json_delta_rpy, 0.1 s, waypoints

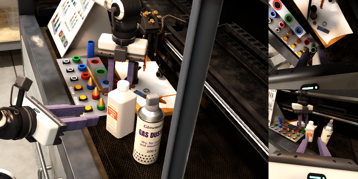R 472 -70 141, 64 67 -37, 72 -69 0, 41. L 544 136 80, 0 1 -100, 99 -13 0, 39. Base. Camera 559 -793 726, 2 82 -57, 100 3 8

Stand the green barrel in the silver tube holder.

{"right": {"position": {"x": -0.4, "y": 0.1, "z": -0.2}}, "left": {"position": {"x": 0.1, "y": 0.1, "z": -9.5}, "rotation": {"roll": 0.0, "pitch": -0.1, "yaw": -0.3}}, "base": {"forward": -0.4, "left": 0.0, "turn_left": 0.0}}
